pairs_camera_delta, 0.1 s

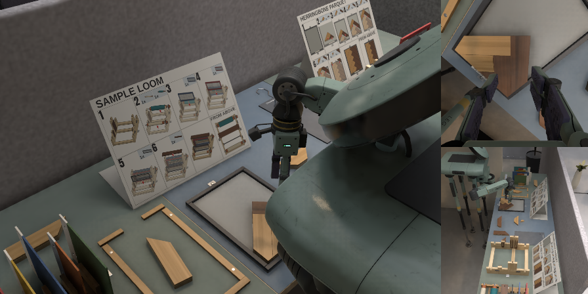R 148 79 1092, -1 86 51, 4 -51 86, 53. Base. Camera 1677, 0 -79 -62

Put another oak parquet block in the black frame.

position x=-2 y=-46 z=-33 rotation rx=-0.3 ry=+0.0 rz=-0.1 | base forward=+0 left=+0 turn_left=+0.0
